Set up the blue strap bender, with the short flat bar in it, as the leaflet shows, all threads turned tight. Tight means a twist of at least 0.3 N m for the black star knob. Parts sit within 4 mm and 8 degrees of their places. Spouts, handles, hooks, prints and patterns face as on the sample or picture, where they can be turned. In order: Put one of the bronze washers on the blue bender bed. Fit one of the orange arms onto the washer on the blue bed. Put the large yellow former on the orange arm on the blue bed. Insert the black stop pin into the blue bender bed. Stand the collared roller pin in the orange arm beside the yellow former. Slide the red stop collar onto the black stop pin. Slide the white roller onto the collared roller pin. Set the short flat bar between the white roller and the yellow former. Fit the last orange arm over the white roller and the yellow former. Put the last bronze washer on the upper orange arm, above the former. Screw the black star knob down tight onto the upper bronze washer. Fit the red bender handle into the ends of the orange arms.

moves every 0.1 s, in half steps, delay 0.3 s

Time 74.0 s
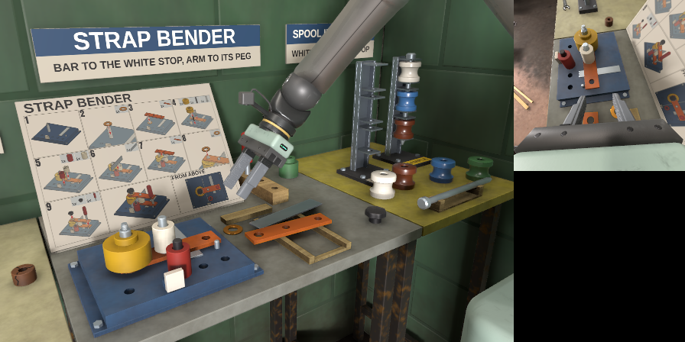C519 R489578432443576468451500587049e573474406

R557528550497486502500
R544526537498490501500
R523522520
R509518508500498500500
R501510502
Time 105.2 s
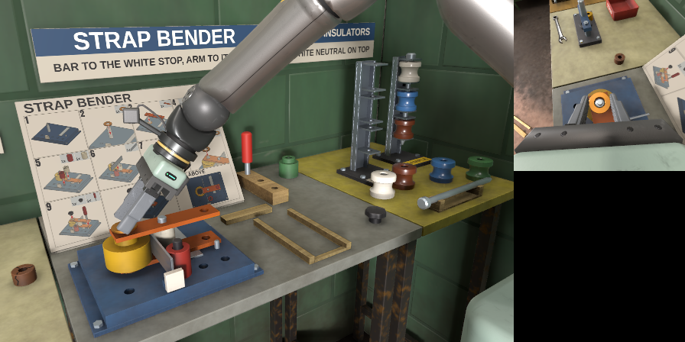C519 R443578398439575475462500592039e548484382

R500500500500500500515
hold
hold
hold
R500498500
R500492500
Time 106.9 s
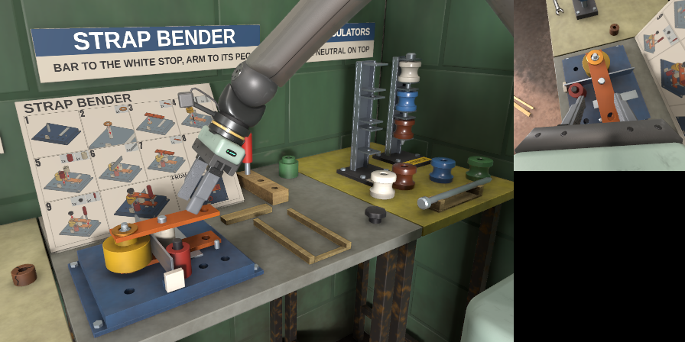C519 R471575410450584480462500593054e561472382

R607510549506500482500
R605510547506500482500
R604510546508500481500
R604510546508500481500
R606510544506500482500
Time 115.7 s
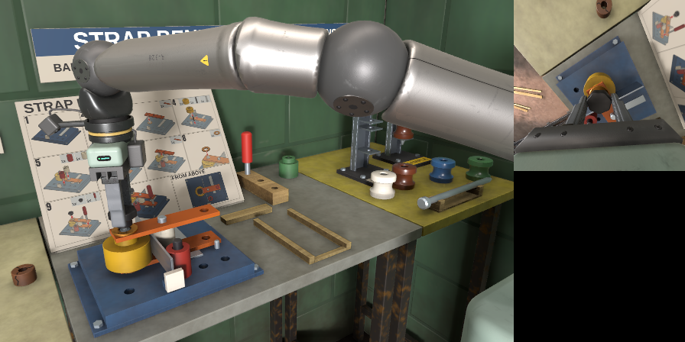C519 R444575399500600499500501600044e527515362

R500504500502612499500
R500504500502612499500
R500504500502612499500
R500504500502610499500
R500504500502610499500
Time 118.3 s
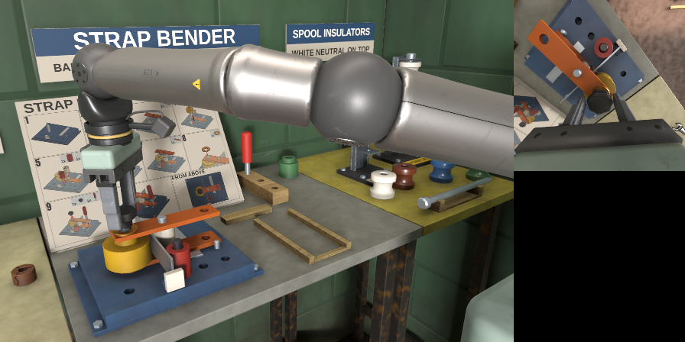C519 R444576399500600500498500400051e525522358

R500500500499390498500
R500500500499390498500
R500500500500390500500
R500500500500392500500
R499500498500390500500
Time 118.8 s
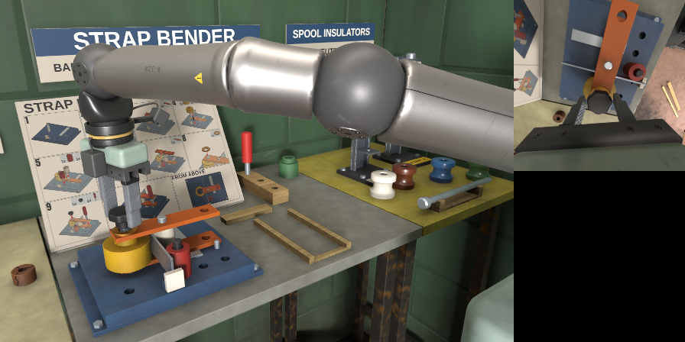C519 R444576399500600500584500446051e525520359

R500500500500390500500
R502500499500390500500
R500500500500390500500
R498500501500390500500
R500500500499390498500
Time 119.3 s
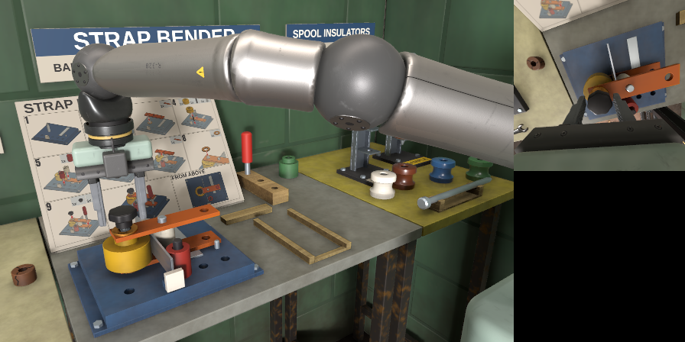C519 R444576399501600501589499546051e526518360

R500500500499390498500
R500500500500390500500
R500500500498390501500
R500500500498390501500
R500500500500390500500
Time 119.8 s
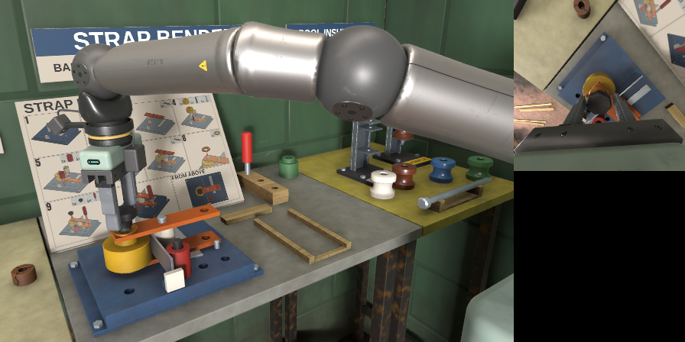C519 R444576399501600500505500600051e527516362

R500500500500392500500
R500500500500390500500
R500500500500390500500
R500500500500390500500
R501500502499390498500
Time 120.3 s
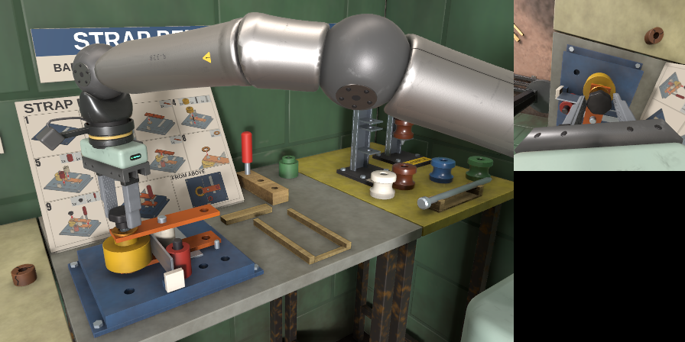C519 R444576399500600500417500555051e528513364

R500500500502390499500
R499500498500390500500
R500500497500398500500
R501500502500436500500
hold
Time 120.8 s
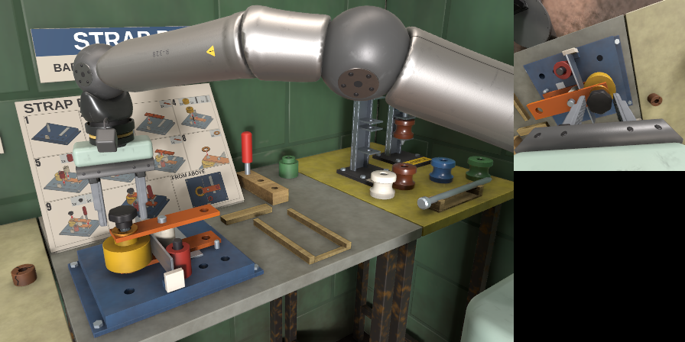C519 R444576399500600500411500455051e528511366

hold
hold
R500500500500500500489
hold
hold
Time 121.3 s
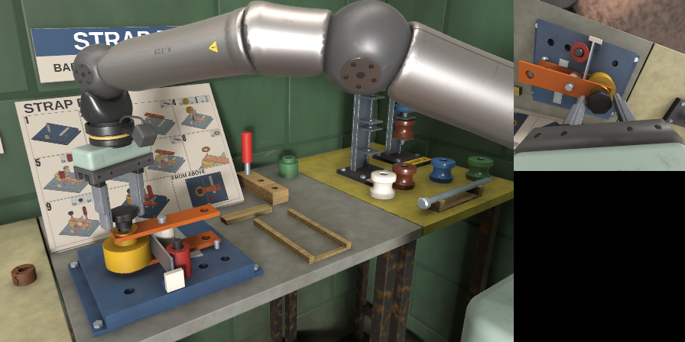C519 R444576399500600500442500418051e529510367

hold
R500500500500526500495
R500500500500570500500
R500500500500600500500
R500500500500608500500
R500500500500610500500
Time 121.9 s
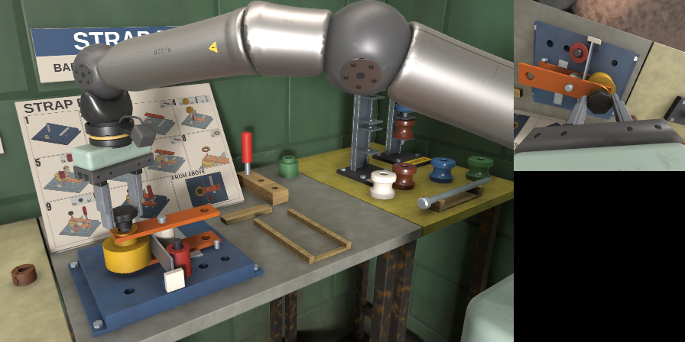C519 R444576399500600500436500423044e529510367

R500500500500610500500
R500500500500610500500
R500500500500610500500
R500500500500610500500
R500500500500610500500
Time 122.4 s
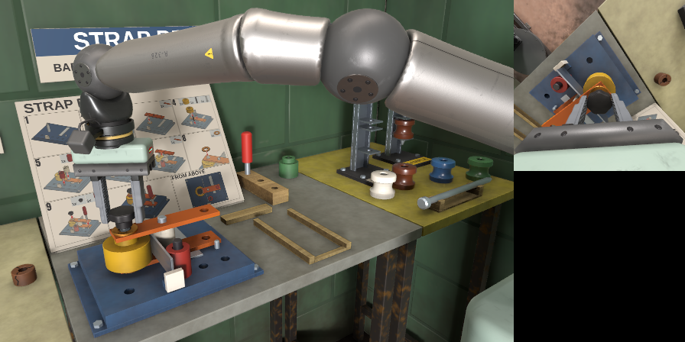C519 R444576399500600500401500512044e528512365

R500500500502610499500
R500500500502610499500
R498500501501610502500
R498500501501610502500
R498500501503610500500
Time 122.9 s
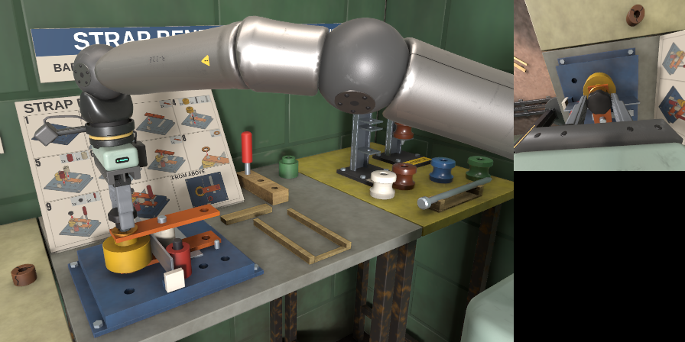C519 R444576399501600500460500592044e527515363

R498500501502610499500
R498500501502610499500
R498500501503610500500
R498500501503610500500
R498500501502610499500
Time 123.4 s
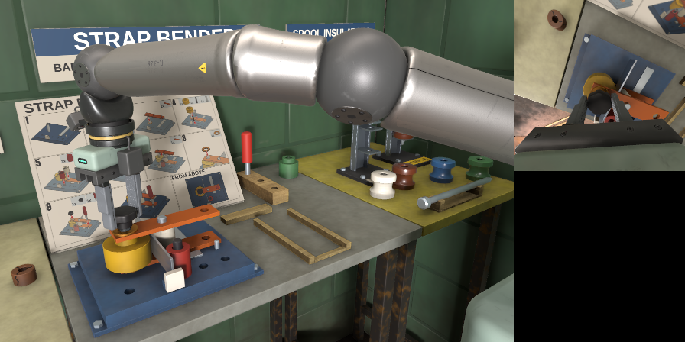C519 R444577398500600499559500581044e526517361

R498500501502610499500
R500500500502610499500
R500500500502610499500
R500500500500610500500
R500500500500610500500
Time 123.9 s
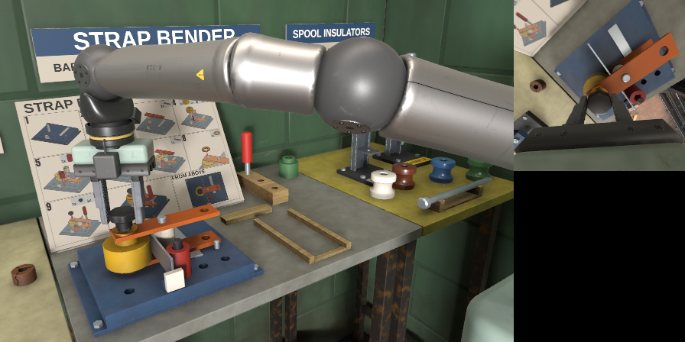C519 R444577398500600500599500490044e526519359

R500500500500610500500
R500500500500610500500
R500500500500610500500
R500500500500586500500
R500500500500542500500
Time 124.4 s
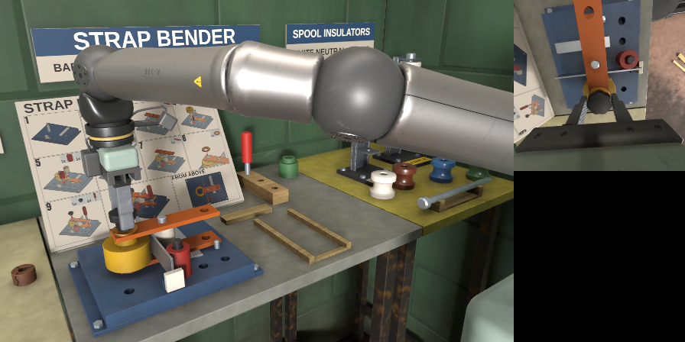C519 R444577399500600500541500409044e525521358

hold
hold
R500500500500500500510
R500500500500500500507
hold
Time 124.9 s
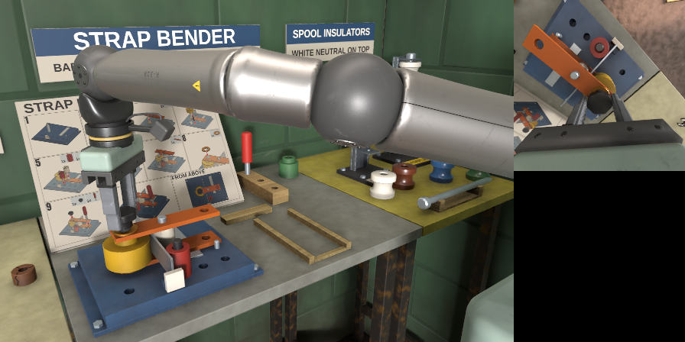C519 R444577399500600500483500402044e525523358

hold
R500500500500492500500
R500500500500452500500
R500500500500412500500
R501500502500394500500
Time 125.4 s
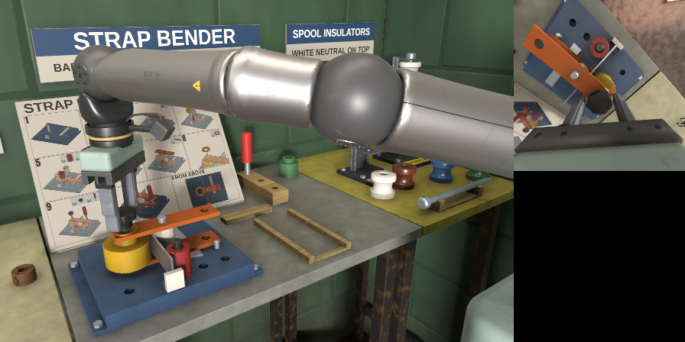C519 R444577399500600500482500402051e525523358

R500500500500390500500
R500498500500390500500
R500498500500390500500
R501500502500390500500
R500500500500392500500
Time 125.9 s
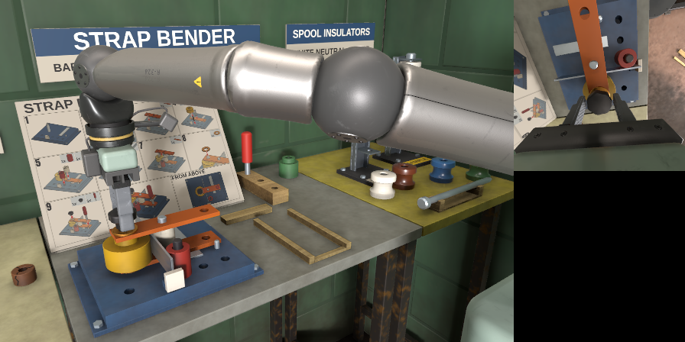C519 R444577399500600500555500417051e525521358

R498500501500390500500
R500500500500390500500
R500498500500390500500
R499498498500390500500
R500500500500390500500
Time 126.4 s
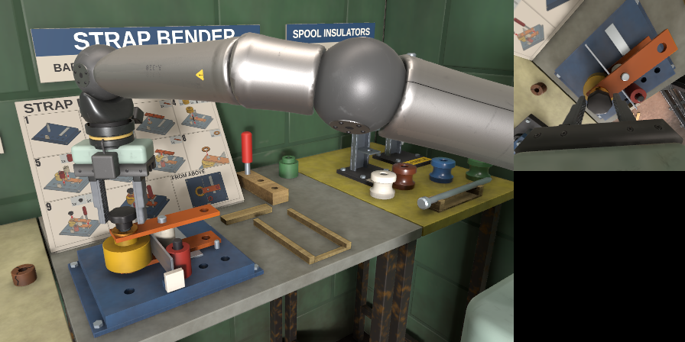C519 R444577399500600500600500506051e526519360

R500500500500390500500
R500498500500390500500
R500500500500390500500
R500500500500390500500
R500500500500392500500
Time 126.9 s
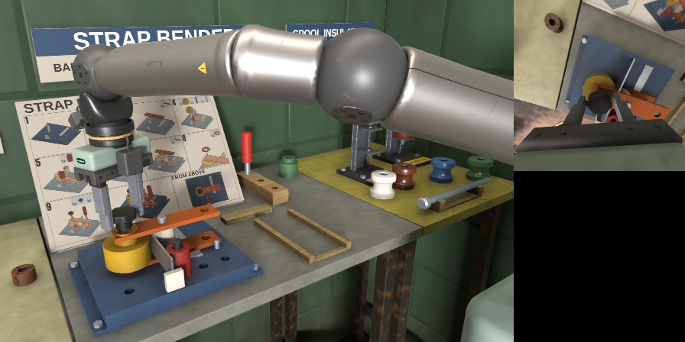C519 R444576399500600500545500589051e526517361

R500498500500392500500
R500498500499390498500
R500500500499390498500
R500502500500390500500
R502500499500390500500
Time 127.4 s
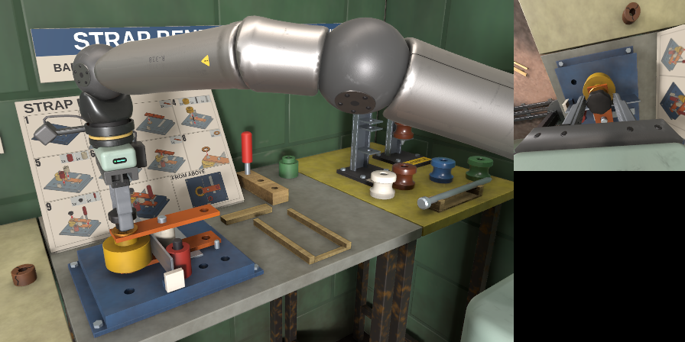C519 R444576399500600500446500584051e527514362

R500498500500390500500
R498498501500390500500
R500500500499390498500
R500500500499390498500
R500500500500398500500
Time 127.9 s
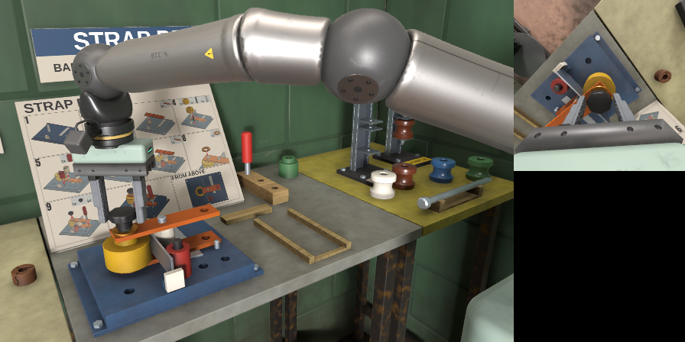C519 R444576399500600500400500496051e528512365

R500498500500436500500
hold
hold
hold
R500500500500500500489
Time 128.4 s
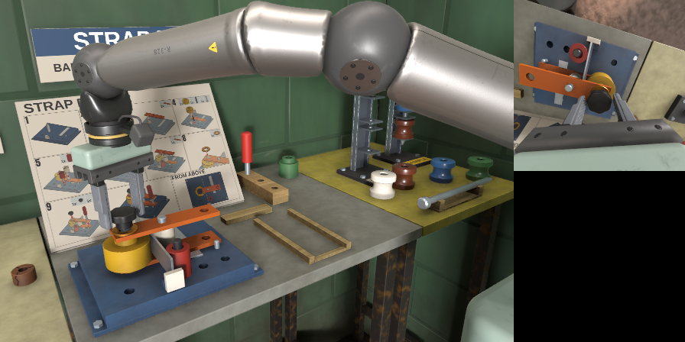C519 R444576399500600500441500419051e529510368

hold
hold
hold
R500500500500508500495
R500500500500546500500
R500502500500588500500
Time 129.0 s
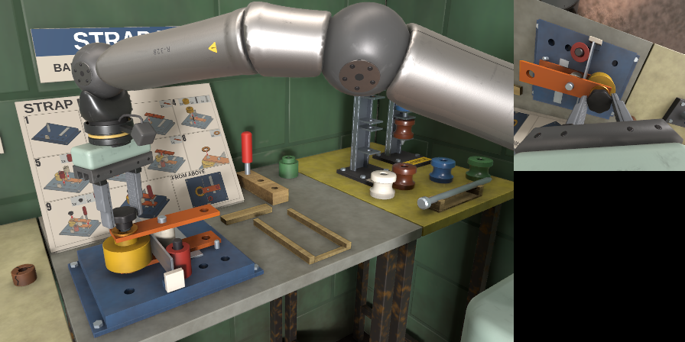C519 R444576399501600500442501418044e529510368

R500502500500606500500
R500502500501610502500
R500502500501610502500
R500502500500610500500
R500502500500610500500
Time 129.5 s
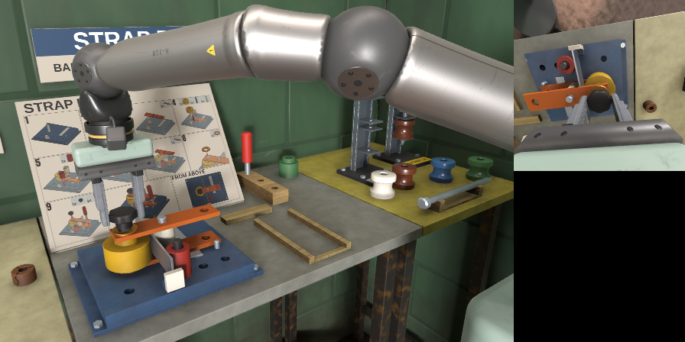C519 R444576399501600500408501460044e528512367

R499502498501610502500
R499502498501610502500
R499502498501610502500
R497502500501610502500
R498502501501610502500
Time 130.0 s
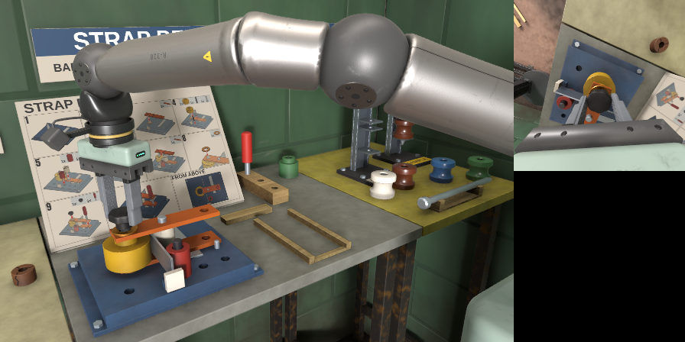C519 R444576399501600500420500560044e527513364

R498502501503610500500
R498502501503610500500
R498502501503610500500
R498502501502610499500
R498500501502610499500
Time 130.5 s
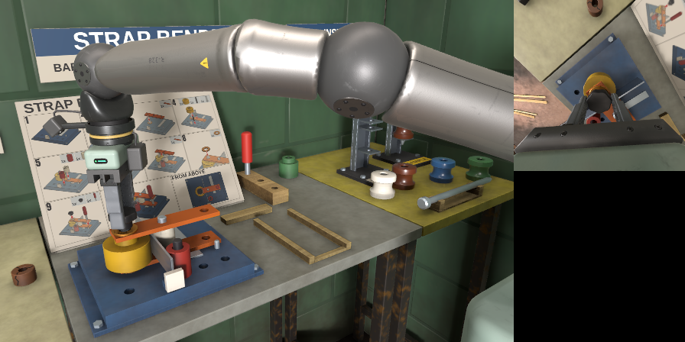C519 R444576398500600500511500599044e527516362

R498500501503610500500
R498500501503610500500
R498500501502610499500
R500500503502610499500
R500500503502610499500
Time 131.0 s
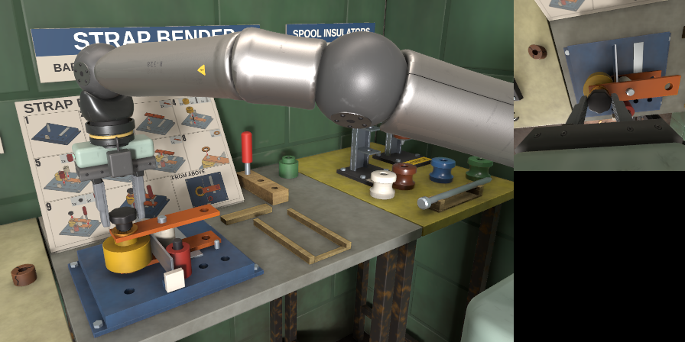C519 R444576398500600499591500541044e526518360

R500500503502612499500
R500500503500610500500
R501500502500610500500
R501500502500610500500
R501500502500610500500
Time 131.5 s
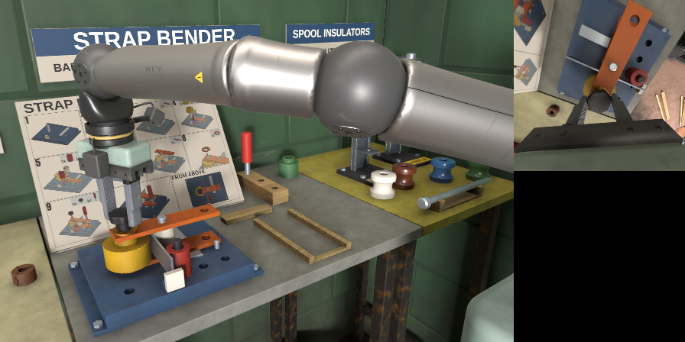C519 R444576398500600500581500442044e525520358

R501500502500604500500
R501500502500564500500
R500500500500522500500
hold
hold
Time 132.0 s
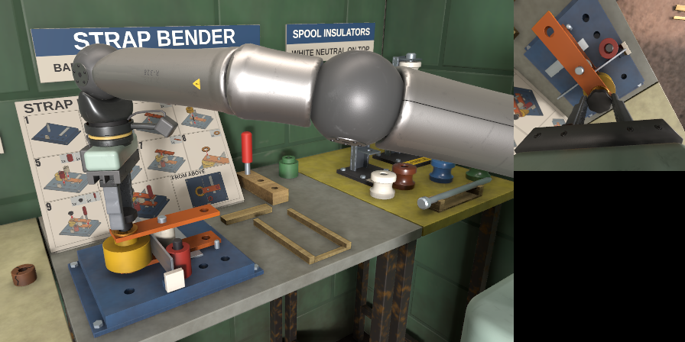C519 R444576399500600500493500400044e525522358

R500500500500500500510
R500500500500500500507
hold
hold
R500500500500492500500
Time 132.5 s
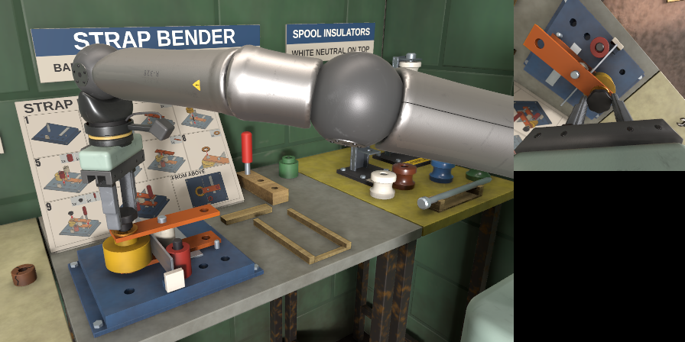C519 R444576399500600500483500401054e525523358

R500500500500454500500
R500500500500412500500
R501500502499394498500
R501500502499392498500
R500500500500390500500
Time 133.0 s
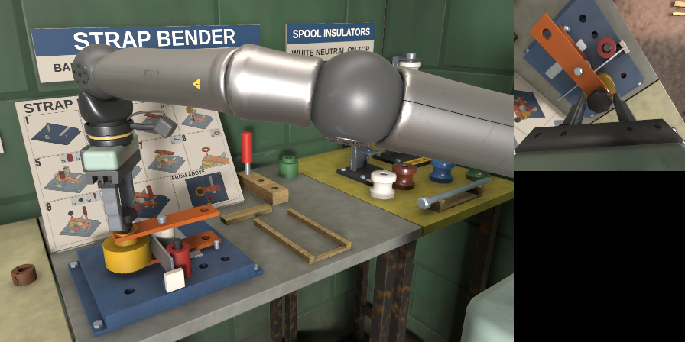C519 R444576398500600500507500400051e525522358

R499500498500390500500
R500500500500390500500
R500500500500390500500
R500500500500390500500
R500500500500390500500
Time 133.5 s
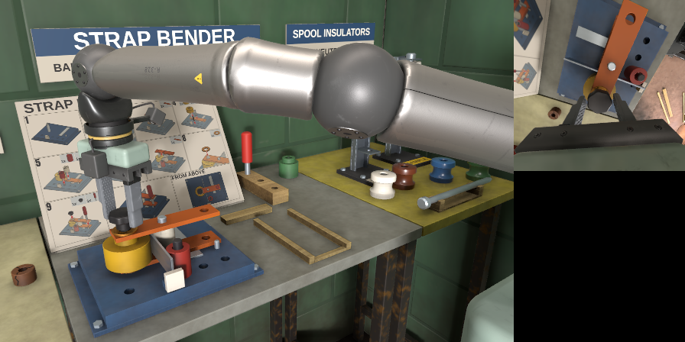C519 R444576399501600500589500455051e525520359

R500500500500390500500
R500498497500390500500
R500500500500390500500
R500500503500390500500
R500500500499390498500
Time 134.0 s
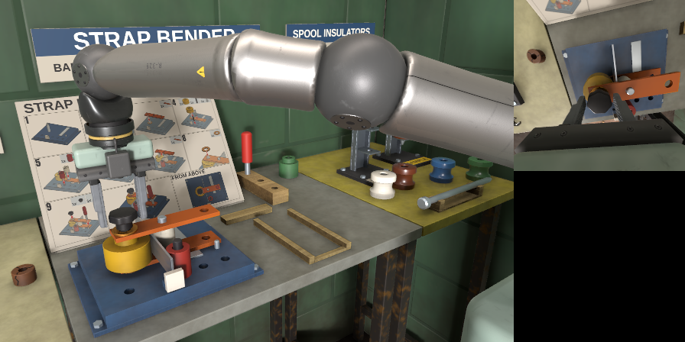C519 R444576398500600500584499555051e526518360

R500500500499390498500
R500500500500390500500
R500500500498390501500
R500500500498390501500
R500500500500390500500
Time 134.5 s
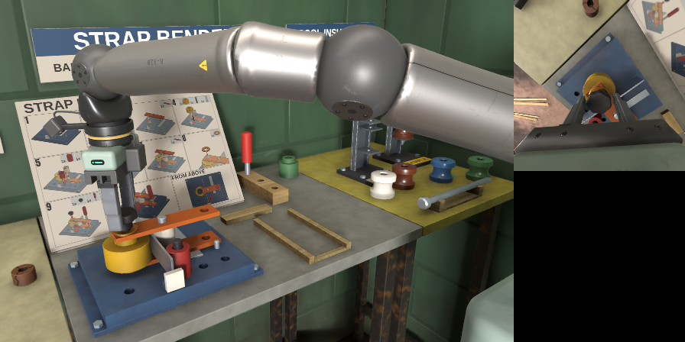C519 R444576399501600500495500600051e527516362

R500500500500390500500
R500500500500390500500
R501500502500390500500
R500500500500390500500
R500500500500390500500
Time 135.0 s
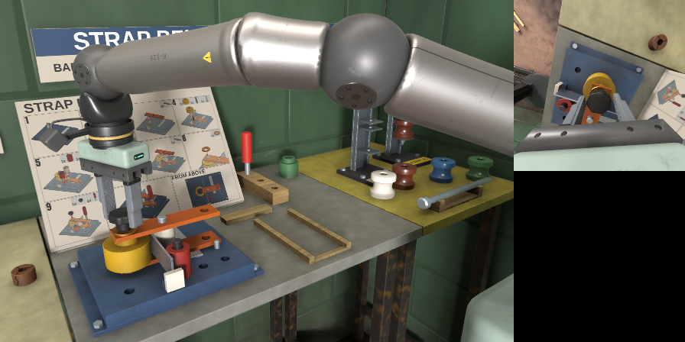C519 R444576399500600500411500546051e527513364

R500500500500390500500
R500500500500390497500
R500500500500398497500
R500500500500438500500
R500498500498478501500
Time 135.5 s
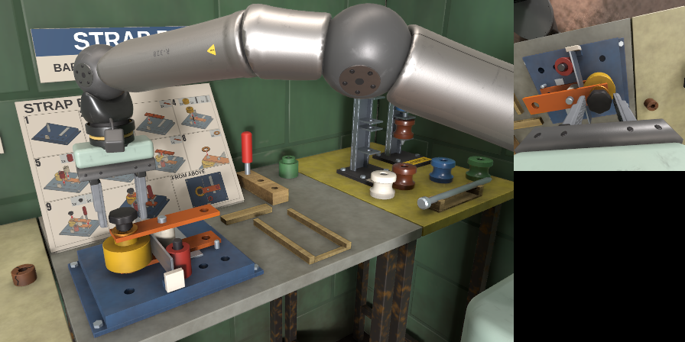C519 R444576399500600500416500446051e528511366

hold
hold
R502500499500502500489
hold
R500500500
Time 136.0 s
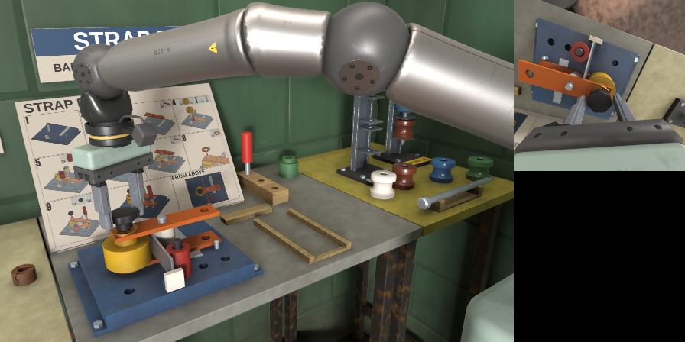C519 R444576399500600500443500418051e529510368

hold
R500500500502508499495
R500500500502546499500
R500500500502588499500
R500500500502606499500
R500500500502610499500
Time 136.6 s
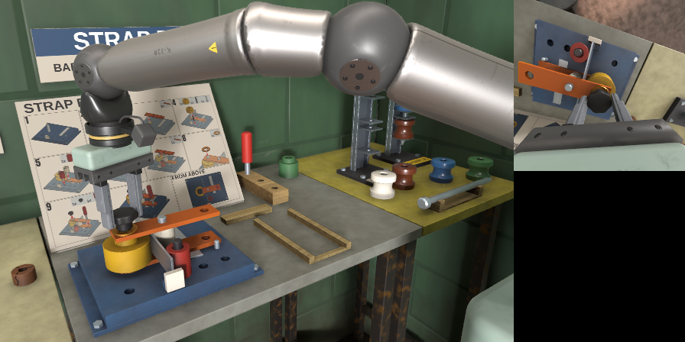C519 R444576399500600500440500420043e529510368

R500500500502610499500
R500500500502610499500
R500500500502610499500
R500500500502610499500
R500500500500610500500
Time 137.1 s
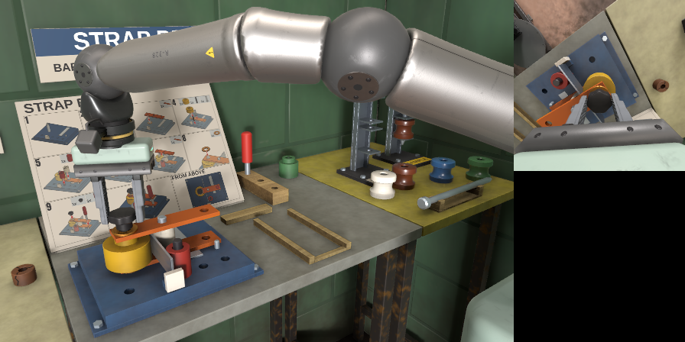C519 R444576399500600500400500501043e528512365

R500500500500610500500
R500500500500610500500
R498500501500610500500
R498500501500610500500
R498500501500610500500
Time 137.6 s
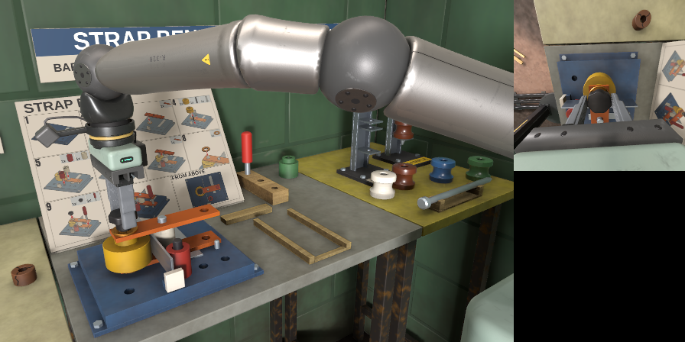C519 R444577399500600500451500587043e527514362

R498500501500610500500
R498500501500610500500
R498500501500610500500
R498500501500610500500
R498500501502610499500
